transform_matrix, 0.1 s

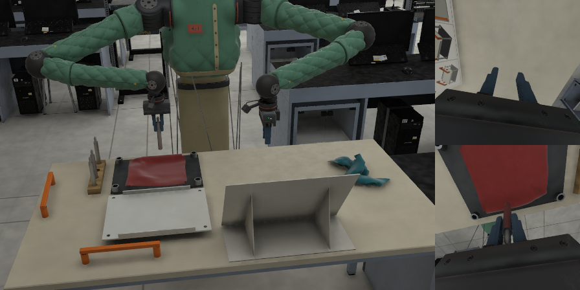R 472 -237 177, 0 0 -100, 0 -100 0, 17. L 734 173 227, 0 0 -100, -100 5 0, 38. Base. Camera 2310 -169 1029, -88 9 -46, 11 99 -2
right matrix: 1.000 -0.001 -0.005 0.472 -0.001 -1.000 -0.002 -0.237 -0.005 0.002 -1.000 0.177; gripper: 0.017
left matrix: -0.049 -0.999 0.002 0.734 -0.999 0.049 0.001 0.173 -0.001 -0.002 -1.000 0.227; gripper: 0.038
base: 0.000 0.000 0.000

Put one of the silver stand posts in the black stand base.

right matrix: 1.000 0.000 -0.005 0.455 0.000 -1.000 0.001 -0.181 -0.005 -0.001 -1.000 0.176; gripper: 0.000
left matrix: -0.049 -0.999 0.003 0.734 -0.999 0.049 0.001 0.173 -0.001 -0.003 -1.000 0.227
